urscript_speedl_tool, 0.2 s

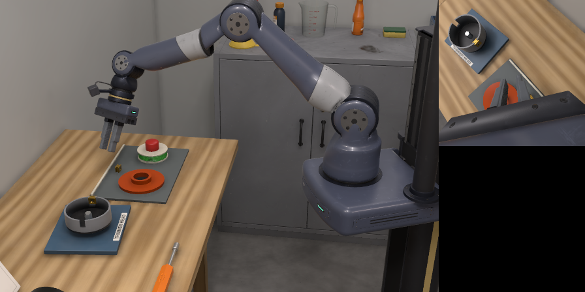R -310 741 1491, -27 89 -38, -82 -1 57, 19. Base. Camera 864, -1 45 89, 100 2 0

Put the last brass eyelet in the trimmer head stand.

speedl(in_tool([-0.103, 0.058, -0.029, 0.33, 0.00, -0.63]), a=5)
rq_move(210)
set_base([0.000, 0.000, 0.00])
